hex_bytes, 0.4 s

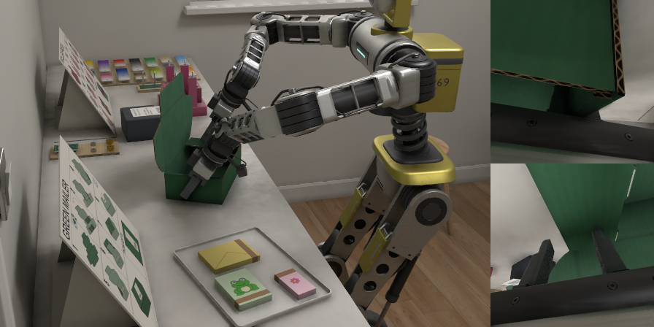R -96 691 1681, -50 86 11, -19 1 -98, 52. L -140 766 1470, -53 84 10, -20 -1 -98, 9. Base. Camera 792, 1 42 91, 100 -1 0

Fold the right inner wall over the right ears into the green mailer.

8CC8429637DB8098019A4800800800800800800FFF800800800
